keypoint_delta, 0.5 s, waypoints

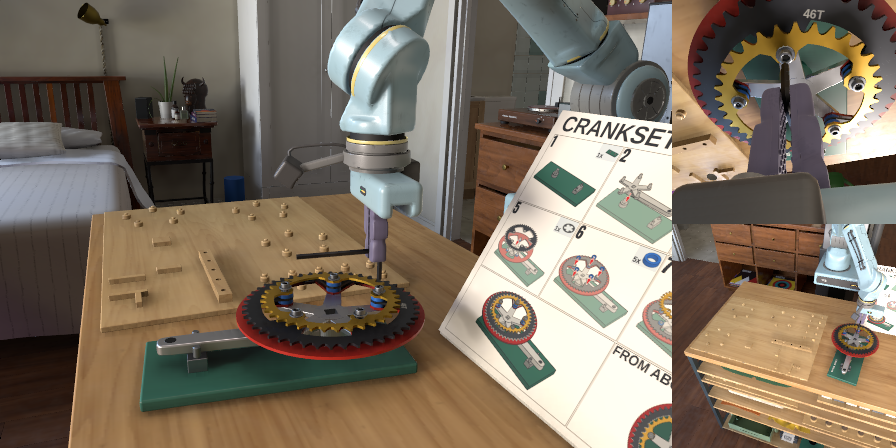R 44 201 581, 1 100 -1, 25 -1 -97, 4. Base. Camera 1156, 0 29 96, 100 -1 0

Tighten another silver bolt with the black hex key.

R500507500501500495499500504 B500499500
